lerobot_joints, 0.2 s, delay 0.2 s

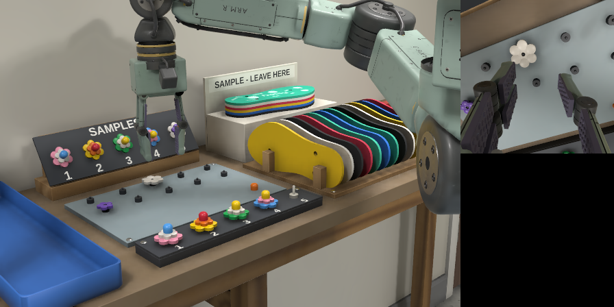R joints 39 104 -80 90 -75 100 -108, 755 73 74, -1 0 -100, -32 -95 0, 45. Torso joints 543. Base. Camera -98 581 357, 76 -58 -29, -61 -79 -3
{"j1.pos": 38.7, "j2.pos": 104.3, "j3.pos": -79.7, "j4.pos": 89.6, "j5.pos": -75.3, "j6.pos": 100.3, "j7.pos": -107.7, "grip.pos": 38, "t1.pos": 542.9, "forward.pos": 0.0, "left.pos": 0.0, "turn_left.pos": 0.0}

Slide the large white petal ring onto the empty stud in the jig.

{"j1.pos": 35.6, "j2.pos": 102.4, "j3.pos": -81.9, "j4.pos": 86.3, "j5.pos": -78.3, "j6.pos": 98.5, "j7.pos": -113.6, "grip.pos": 38, "t1.pos": 542.9, "forward.pos": 0.0, "left.pos": -0.1, "turn_left.pos": 0.0}
